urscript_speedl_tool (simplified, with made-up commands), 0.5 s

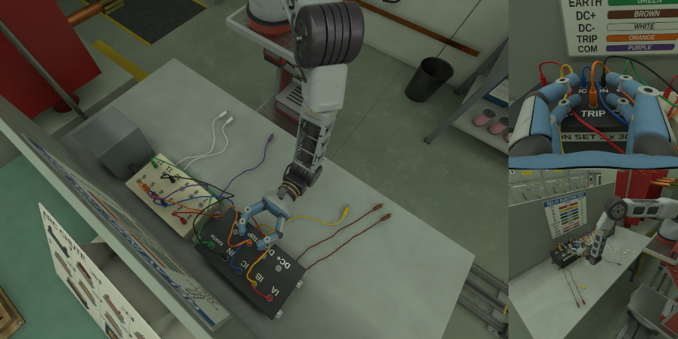R 2 683 149, -63 0 -78, -78 0 63, 39, tips 19 -28 146, 18 26 146, -18 29 147, -18 -29 146. Base. Camera 830, 1 89 45, 100 -1 0

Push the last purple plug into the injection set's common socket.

speedl(in_tool([0.035, 0.008, -0.131, 0.40, -0.20, -0.11]), a=5)
rq_move(174)
set_thumb([0.000, 0.000, 0.000])
set_index([0.000, 0.000, 0.000])
set_middle([0.000, -0.005, 0.000])
set_ring([0.000, 0.005, 0.000])
set_base([0.000, 0.000, 0.000])
